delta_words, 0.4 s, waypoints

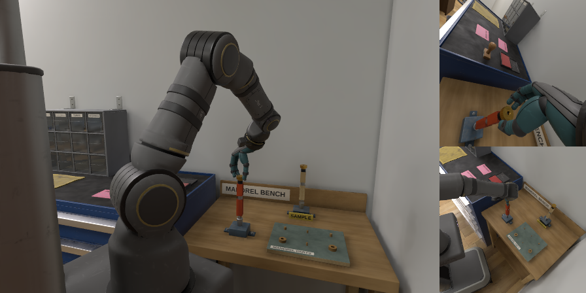R 65 239 833, 0 100 -1, -51 1 86, 31, tips 13 17 104, 21 61 106, 5 61 105. Base. Camera 1217, 0 17 99, 100 0 0

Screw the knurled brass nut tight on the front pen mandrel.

R right 1 down 1 ccw 55t500500500i500500500m500500500
